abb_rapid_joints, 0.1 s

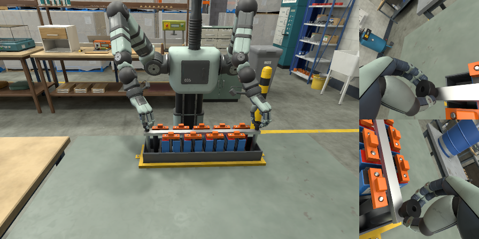R joints 160 27 -4 124 -6 -9 -53, 459 -231 165, 0 0 -100, 81 59 0, 24, tips 11 20 104, 20 58 105, 5 56 105, -8 36 47. L joints 158 -3 14 130 30 -1 42, 459 225 164, 1 0 -100, -80 -60 -1, 24, tips 13 -21 104, 20 -57 106, 5 -59 105, -9 -36 47. Torso joints 786. Base. Camera 1180 -146 572, -88 6 -47, 6 100 2
T_ROB_R: MoveAbsJ [160.2,26.9,-4.5,124.4,-6.1,-8.9,-53.2], vmax, fine, tool0;
T_ROB_R: g_MoveTo 24.0;
T_ROB_R: Set_thumb [10.6,20.2,104.1];
T_ROB_R: Set_index [20.0,57.5,105.2];
T_ROB_R: Set_middle [5.1,56.2,104.7];
T_ROB_R: Set_ring [-8.2,35.6,47.2];
T_ROB_L: MoveAbsJ [157.5,-2.8,13.6,129.6,30.1,-0.8,42.0], vmax, fine, tool0;
T_ROB_L: g_MoveTo 24.2;
T_ROB_L: Set_thumb [12.9,-21.2,103.9];
T_ROB_L: Set_index [20.4,-57.3,105.5];
T_ROB_L: Set_middle [5.2,-58.7,105.4];
T_ROB_L: Set_ring [-8.7,-36.0,46.7];
Set_torso [785.8];
Set_base [0.0,0.0,0.0];

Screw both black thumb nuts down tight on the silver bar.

T_ROB_R: MoveAbsJ [161.9,19.2,-0.2,131.6,4.2,6.2,-24.9], vmax, fine, tool0;
T_ROB_R: g_MoveTo 9.1;
T_ROB_R: Set_thumb [15.9,39.8,98.3];
T_ROB_R: Set_index [18.8,48.8,103.2];
T_ROB_R: Set_middle [5.0,48.3,101.8];
T_ROB_R: Set_ring [-8.2,34.9,47.8];
T_ROB_L: MoveAbsJ [160.2,8.8,7.7,133.2,18.7,9.5,9.8], vmax, fine, tool0;
T_ROB_L: g_MoveTo 9.7;
T_ROB_L: Set_thumb [12.6,-38.0,99.0];
T_ROB_L: Set_index [18.3,-46.3,102.3];
T_ROB_L: Set_middle [4.4,-47.4,101.3];
T_ROB_L: Set_ring [-8.7,-36.0,46.6];
Set_base [-0.1,0.1,0.0];
